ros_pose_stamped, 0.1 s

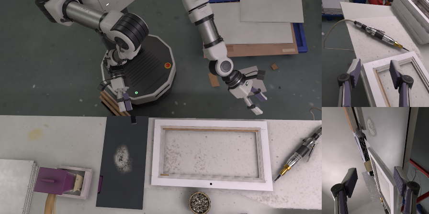R 471 -304 71, 82 -46 -33, -18 34 -92, 67. L 858 69 165, 82 18 -54, 36 -90 26, 54. Camera 897 -338 1055, -31 14 -94, 67 74 -11
right_pose: {position: {x: 0.4712, y: -0.3045, z: 0.0708}, orientation: {x: -0.335, y: 0.743, z: -0.467, w: 0.342}}
right_gripper: {position: 0.0665}
left_pose: {position: {x: 0.8577, y: 0.0690, z: 0.1649}, orientation: {x: 0.848, y: 0.227, z: 0.479, w: 0.024}}
left_gripper: {position: 0.0536}

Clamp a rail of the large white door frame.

right_pose: {position: {x: 0.4621, y: -0.3047, z: 0.0739}, orientation: {x: -0.340, y: 0.692, z: -0.538, w: 0.341}}
right_gripper: {position: 0.0615}
left_pose: {position: {x: 0.8573, y: 0.0673, z: 0.1617}, orientation: {x: 0.843, y: 0.239, z: 0.482, w: 0.018}}
